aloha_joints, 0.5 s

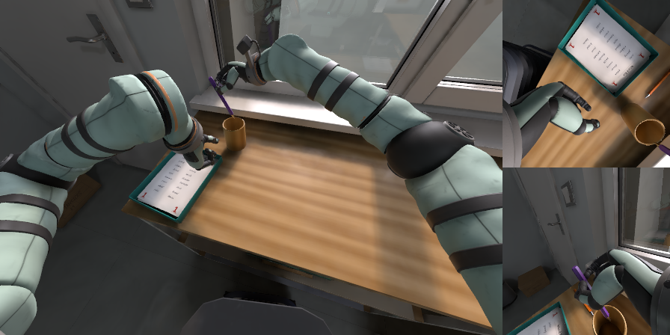R joints 101 25 -55 60 109 -48 59, 658 158 218, -28 78 -56, 94 34 0, 1, tips 15 28 91, 16 47 91, 5 37 55. L joints 77 57 -35 130 123 -132 -72, 505 139 153, 80 -28 -54, 51 -18 84, 11, tips 12 -23 105, 13 -55 105, 6 -36 63. Torso joints 120. Base. Head 6 36. Camera 236 10 451, 59 9 -80, 10 -99 -3
[1.343, 0.990, -0.617, 2.265, 2.155, -2.309, -1.248, 0.13, 0.012, -0.023, 0.105, 0.013, -0.055, 0.105, 0.006, -0.036, 0.063, 1.758, 0.437, -0.968, 1.053, 1.894, -0.835, 1.035, 0.01, 0.015, 0.028, 0.091, 0.016, 0.047, 0.091, 0.005, 0.037, 0.055, 0.120, 0.000, 0.000, 0.000, 0.107, 0.628]

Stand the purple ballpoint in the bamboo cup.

[1.343, 0.991, -0.617, 2.265, 2.155, -2.309, -1.249, 0.14, 0.012, -0.023, 0.105, 0.013, -0.055, 0.105, 0.006, -0.037, 0.062, 1.566, 0.389, -0.836, 1.065, 1.906, -0.692, 0.705, 0.00, 0.015, 0.032, 0.089, 0.016, 0.042, 0.089, 0.005, 0.037, 0.055, 0.120, 0.000, 0.000, 0.000, 0.107, 0.628]
